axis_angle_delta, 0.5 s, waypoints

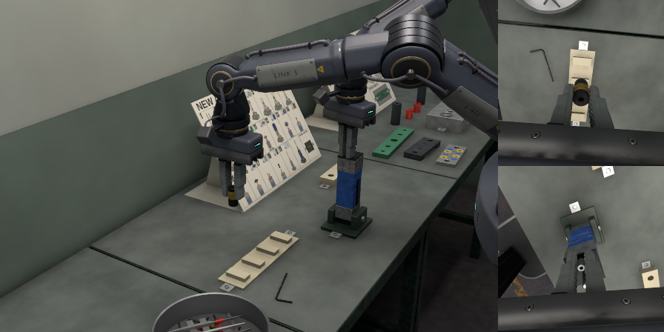R 463 79 200, 0 0 -100, 90 -43 0, 9. L 611 370 210, 0 0 -100, 98 -19 0, 18. Base. Camera 179 1306 721, 36 -84 -41, -92 -39 -2

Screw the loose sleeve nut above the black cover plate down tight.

right position: 0.3 -0.2 0.0; rotation: 0.00 0.01 -1.00 30.8; gripper: 2.4
left position: 0.0 0.0 0.0; gripper: 1.2
base: 0.0 0.0 0.0
